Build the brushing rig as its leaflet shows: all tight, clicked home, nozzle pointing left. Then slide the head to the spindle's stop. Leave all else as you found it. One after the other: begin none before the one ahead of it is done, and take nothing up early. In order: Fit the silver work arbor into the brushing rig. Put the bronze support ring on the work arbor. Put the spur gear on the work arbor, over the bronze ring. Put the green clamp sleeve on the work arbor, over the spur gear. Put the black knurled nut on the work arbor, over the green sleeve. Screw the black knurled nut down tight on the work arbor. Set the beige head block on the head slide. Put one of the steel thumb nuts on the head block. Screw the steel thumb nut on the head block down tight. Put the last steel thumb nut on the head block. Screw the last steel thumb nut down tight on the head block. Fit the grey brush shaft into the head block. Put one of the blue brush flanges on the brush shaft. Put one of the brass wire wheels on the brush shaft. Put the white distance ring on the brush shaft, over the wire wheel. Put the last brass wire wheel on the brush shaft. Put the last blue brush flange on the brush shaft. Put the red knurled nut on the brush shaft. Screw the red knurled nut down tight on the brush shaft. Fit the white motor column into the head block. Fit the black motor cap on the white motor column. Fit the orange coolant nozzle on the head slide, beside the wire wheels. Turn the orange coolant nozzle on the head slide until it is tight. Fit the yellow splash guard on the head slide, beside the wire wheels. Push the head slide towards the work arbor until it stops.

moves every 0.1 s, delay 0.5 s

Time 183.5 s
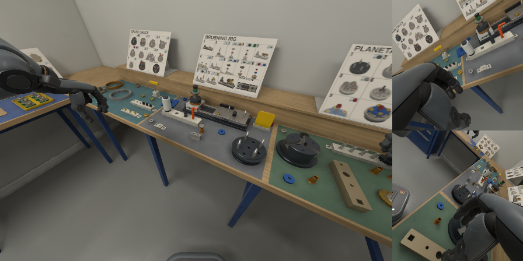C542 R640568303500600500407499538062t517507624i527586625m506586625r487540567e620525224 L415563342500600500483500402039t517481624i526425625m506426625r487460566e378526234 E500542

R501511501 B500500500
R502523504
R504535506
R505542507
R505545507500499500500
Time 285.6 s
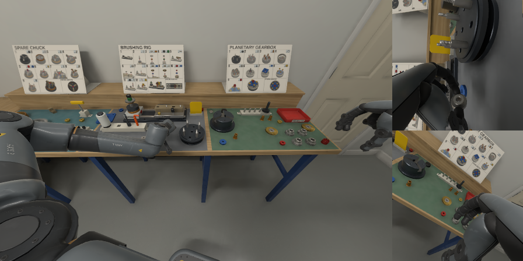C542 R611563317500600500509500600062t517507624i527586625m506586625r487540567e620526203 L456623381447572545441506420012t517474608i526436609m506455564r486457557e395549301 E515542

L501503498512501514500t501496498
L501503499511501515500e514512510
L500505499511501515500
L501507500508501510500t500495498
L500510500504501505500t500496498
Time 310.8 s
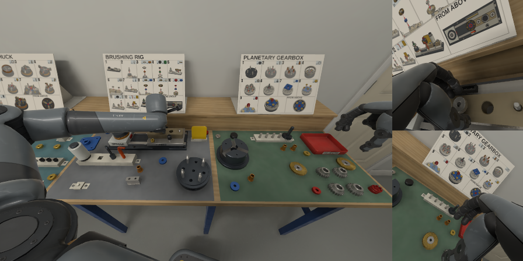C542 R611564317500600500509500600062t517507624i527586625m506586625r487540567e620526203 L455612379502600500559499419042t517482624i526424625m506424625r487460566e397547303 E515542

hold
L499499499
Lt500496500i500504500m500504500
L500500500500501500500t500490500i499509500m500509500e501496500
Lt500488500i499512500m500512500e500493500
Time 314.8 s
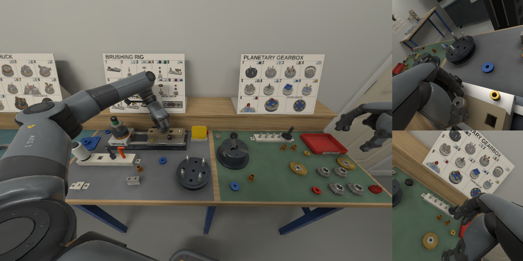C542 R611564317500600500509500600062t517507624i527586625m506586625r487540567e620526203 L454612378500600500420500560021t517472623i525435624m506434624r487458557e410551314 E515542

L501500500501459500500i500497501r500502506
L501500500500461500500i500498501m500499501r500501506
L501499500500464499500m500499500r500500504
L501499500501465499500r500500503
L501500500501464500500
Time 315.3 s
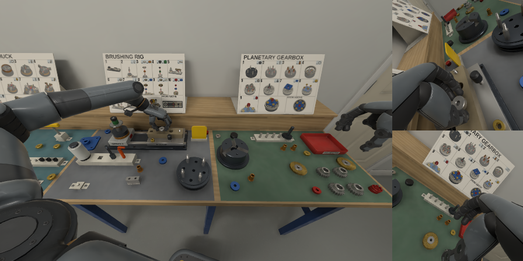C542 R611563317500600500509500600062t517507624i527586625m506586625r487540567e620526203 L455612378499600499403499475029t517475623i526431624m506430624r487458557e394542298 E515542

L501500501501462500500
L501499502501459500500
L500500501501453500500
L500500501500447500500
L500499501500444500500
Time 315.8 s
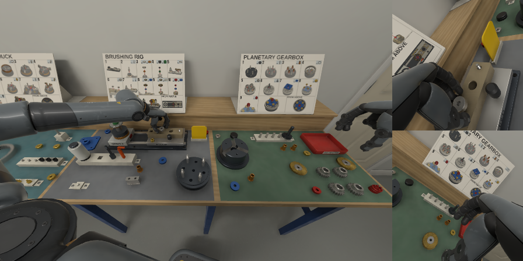C542 R611563317500600500509500600062t517507624i527586625m506586625r487540567e620526203 L455612378500600499438499422036t517479624i526427625m506427625r487460565e389538290 E515542

L500499501500443500500e528515535
L500500501500444501500
L500500500499444501500t500496500i500505500m500504500
L500501499498444501500t500495500i499506500m500509500e538512531
L500501499498451501500t500495500i499506500m500505500e534506522
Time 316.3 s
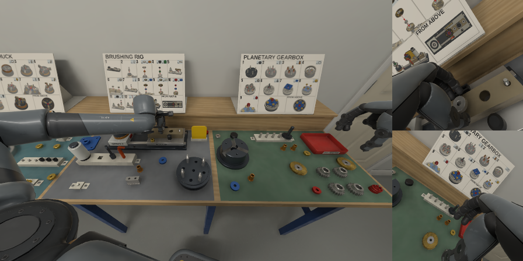C542 R611563317500600500509500600062t517507624i527586625m506586625r487540567e620526203 L455612378500600500511500401036t517480624i526427625m506427625r487460566e392543296 E515542

L500499499499472501500t500495500i499506500m500505500
L500499499499498500500t500498499i500502499m500500499
L500500499500526500500t500494499i500503499m500502499r500499499
L500500499500546500500t501488497i500505498m500505498r500500497e471486480
L500500499500555500500t501486496i500506498m500506498
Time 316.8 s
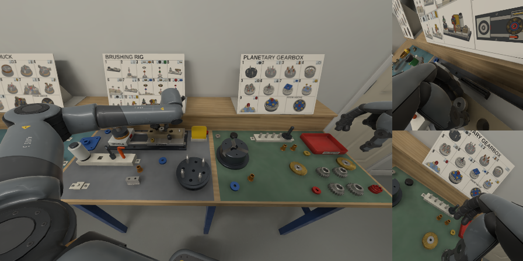C542 R611564317500600500509500600062t517507624i527586625m506586625r487540567e620526203 L455612379501600501595499469029t517477624i526431625m506431625r487460566e409551313 E515542

L500500499500557500500t501485496i499508498m500507498r500500497
L500500499500557500500t500486496r500500497
L499500499500556500500r500500497
L499500499500557500500r500500497e477481467
L499500499501555500500r500500497
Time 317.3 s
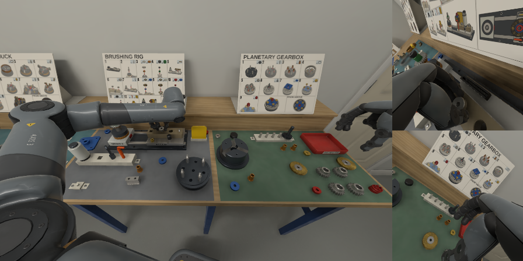C542 R611563317500600500509500600062t517507624i527586625m506586625r487540567e620526203 L455611379501600500591500459022t517473623i525436624m506435624r487460565e407549312 E515542

L499500499501548499500
L499500499500542499500
L499500500500539499500r500499499
L499501500500537500500
L499500500500536500500
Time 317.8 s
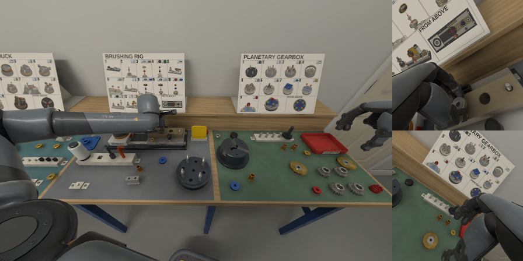C542 R611563317500600500509500600062t517507624i527586625m506586625r487540567e620526203 L456611378500600499521499402020t518472623i525437624m506435624r487460561e391541295 E515542

L499501501500536500500r500499499
L499501501500539500500e508515517
L499500500499542499500
L499500500499546499500
L500501501500552500500
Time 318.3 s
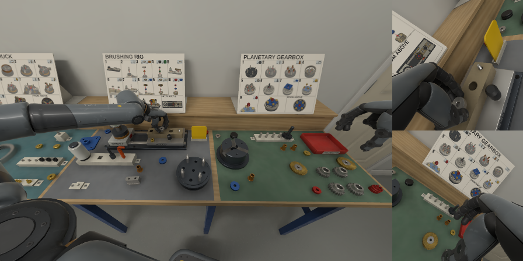C542 R611563317500600500509500600062t517507624i527586625m506586625r487540567e620526203 L455612378500600500442500419020t518472623i525436624m506435624r487459558e389537290 E515542

L500501501500556500500
L499500501500557500500
L500500501499544500500e536509529
L501500500499522500500
L501500500t499487496m500507497r500499500
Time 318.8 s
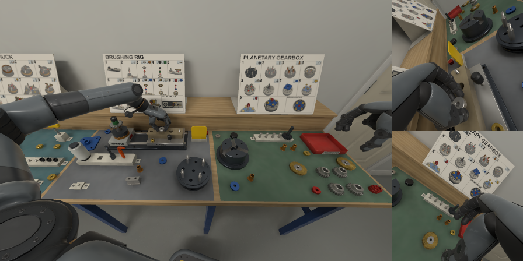C542 R611564317500600500509500600062t517507624i527586625m506586625r487540567e620526203 L455612378500600500401500486020t518472623i525436624m506435624r487458557e394545299 E515542

R499499499
hold
Lt500493499i500503499m500504499
L501500500500499500500t501500500i500499500m500500501r500501500
L501500500500487500500t501501500m500499500
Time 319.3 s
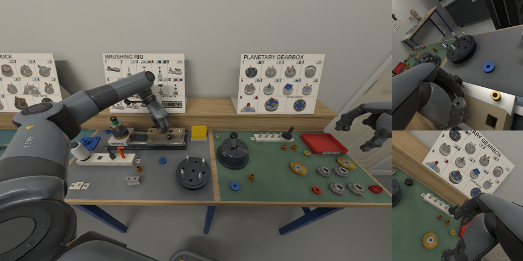C542 R611564317500600500509500600062t517507624i527586625m506586625r487540567e620526203 L454612378500600500420500560020t518472623i525436624m506435624r487458557e410552313 E515542

L501501501500465500500t500501500i500498500m500498500
L501500500500450500500t500501500i500498500m500497500
L500499499500445499500t500502500i500498500m500497500e463481465
L500499499500446499500t500505500i501493500m500494500r500501504
L500500499500451499500r500501505
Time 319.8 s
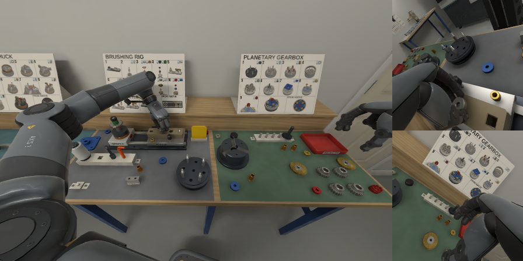C542 R611563317500600500509500600062t517507624i527586625m506586625r487540567e620526203 L455612378500600500421500562021t517474623i525436624m506435624r486457557e410552314 E515542

L501500500500456500500t499502500r500501507
L501500500501460500500r500501506
L501499500501463499500
L501499500501465499500
L500500500501464500500r500500501
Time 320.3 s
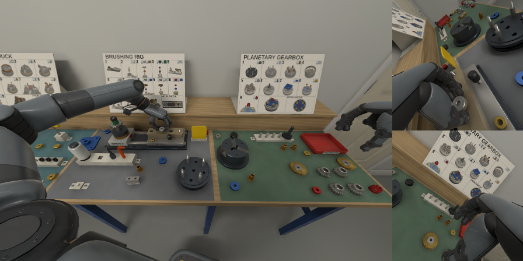C542 R611563317500600500509500600062t517507624i527586625m506586625r487540567e620526203 L455612378499600500400499492027t518476623i525433624m506432624r487458557e394545299 E515542

L501500500500462500500
L501500501501461500500
L500500501501456500500
L500500501500449500500
L499500501500444500500e521516531
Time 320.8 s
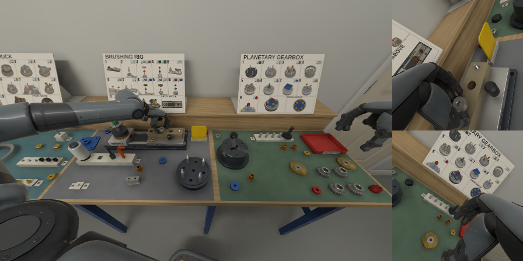C542 R611563317500600500509500600062t517507624i527586625m506586625r487540567e620526203 L455612378500600499439499421036t517479623i526427624m506427624r487460566e388539290 E515542

L499499502500443500500
L499500501500444501500
L500501500499444501500t500499500i500501500m500501500e536517534
L500500500499444501500t500493500i499507500m500505500
L500500499498445501500i499510500e538502527
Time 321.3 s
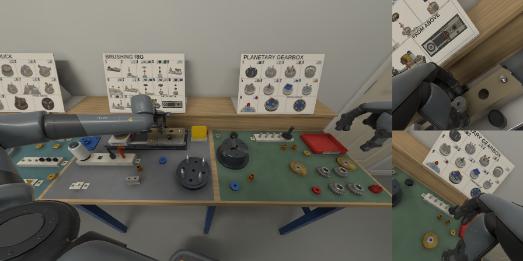C542 R611563317500600500509500600062t517507624i527586625m506586625r487540567e620526203 L455612378501600499513499401036t517479623i526427624m506427624r487460566e391544294 E515542

L500500498498463501500t500496500i500504500m500505500e527491518
Lt500502500i500504500m500505500
L499500499499515500500i500501500m500505500e492491495
L499500499500540500500t501495499i500503499m500501499
L500499499500553500500t501488497i500505498m500502498r500500498
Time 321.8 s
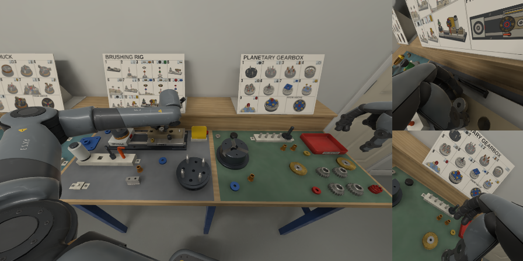C542 R611564317500600500509500600062t517507624i527586625m506586625r487540567e620526203 L455612379501600501592499461032t517477623i526429625m506429624r487460566e407553311 E515542

L501500499500556500500t502483496i499507498m500504498r500500497
L500500499500556500500t501485496
L500500499501557500500m500505499r500500497
L500500499501557500500t500486497i499508498m500505498r500500497
L500500499500556499500
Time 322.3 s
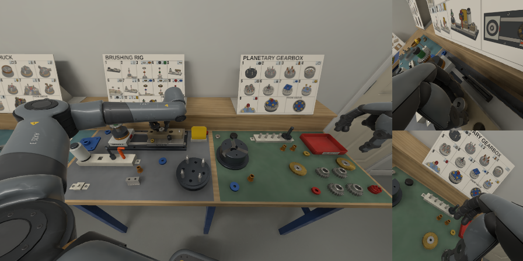C542 R611564317500600500509500600062t517507624i527586625m506586625r487540567e620526203 L455613379500600500594500466024t516476623i525436624m506436624r487460566e409549313 E515542

L500500500500550499500t500487497r500500497
L499501500500543499500
L499501500500540500500
L499501500500537500500r500499498
L499501500500535499500
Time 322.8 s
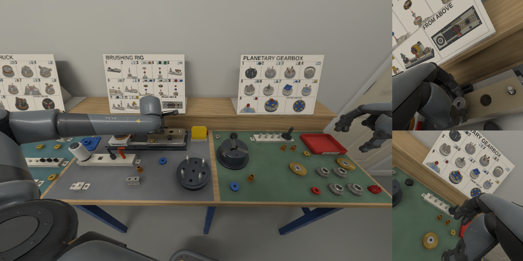C542 R611564317500600500509500600062t517507624i527586625m506586625r487540567e620526203 L456613378499600500518500402020t517473623i525436624m506436624r487460562e392543296 E515542

L499501500499534499500
L499501500499537500500r500499499
L500501500500540500500e511517520
L500501500500544500500
L499501500499549499500
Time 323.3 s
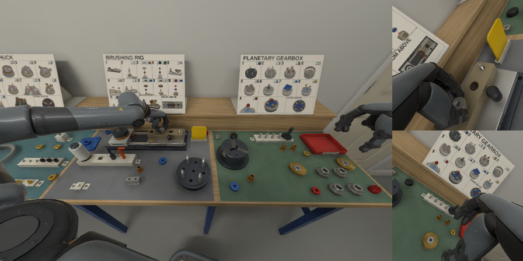C542 R611564317500600500509500600062t517507624i527586625m506586625r487540567e620526203 L455613378499600500441500419020t517472623i525436624m506435624r487460559e388539290 E515542

L499501500499554500500
L499501500499556500500
L500501500499553500500e542514535
L500501500499533500500
L500501500499513500500
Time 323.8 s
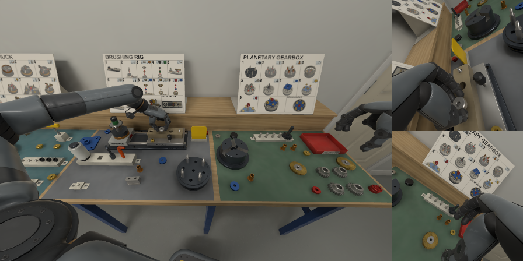C542 R611563317500600500509500600062t517507624i527586625m506586625r487540567e620526203 L455612378499600501403500477020t517472623i525436624m506435624r487458557e393543298 E515542

hold
hold
Lt500490498i500506499m500504499r500499500
L500501500500495500500t500497499i500502499m500501499
L501501500500476500500t500501500i500499500m500499500r500501500
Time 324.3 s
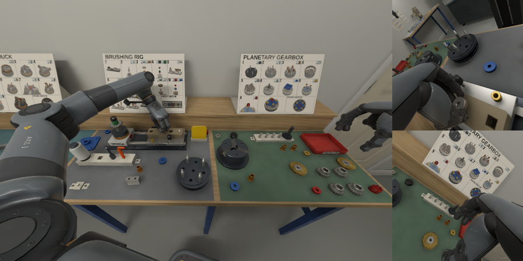C542 R611564317500600500509500600062t517507624i527586625m506586625r487540567e620526203 L454612378500600500420500560020t517472623i525436624m506435623r487458557e409552313 E515542

L501501500500456500500t500501500m500499500r500501500
L501500499500446500500t500501500i500498500m500498500e461482465
L501499499500444499500t501502500i500498500m500497500
L501499499500449499500t501505500i501493500m500494500r500500502
L500500500500454499500i501493500m500495501r500501505
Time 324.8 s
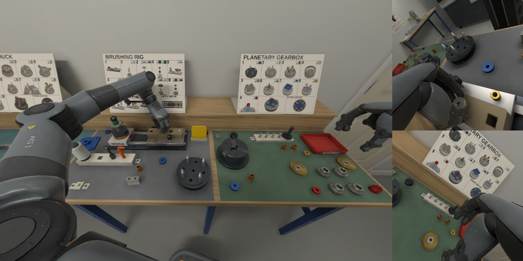C542 R611564317500600500509500600062t517507624i527586625m506586625r487540567e620526203 L454612378500600500420500560021t516473623i525436625m506435624r486457557e410552314 E515542

L501499501500457499500i500495500r500501505
L501499501501461499500r500501506
L501499500501464499500m500499500r500500505
L501499499501465499500r500500504
L501500500500464500500
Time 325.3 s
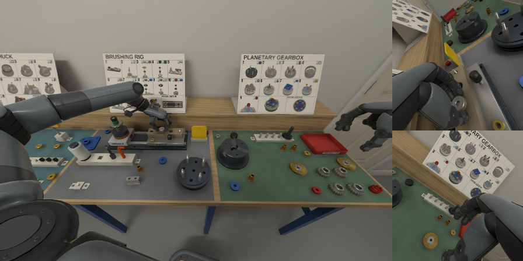C542 R611563317500600500509500600062t517507624i527586625m506586625r487540567e620526203 L455612378499600500403499475029t517476623i525432625m506431624r487458557e393544298 E515542

L501500501501462500500
L501500501501458500500
L501499501501452500500
L500499502500447500500
L499500502500444500500e524516533
